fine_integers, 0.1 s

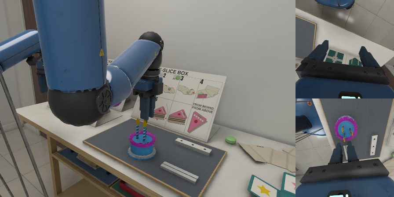R 398 -206 169, 0 0 -100, 98 -21 0, 19. L 393 211 187, 0 0 -100, 0 100 0, 94. Base. Camera -149 -434 413, 88 37 -30, 40 -92 4
39822,-20569,16917,24435,19696,35,1887,39256,21110,18686,35,31415,11,9400,0,0,0

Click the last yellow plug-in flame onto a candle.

39853,-20561,17080,24442,19698,21,1886,39252,21107,18682,35,31413,11,9400,12,0,0
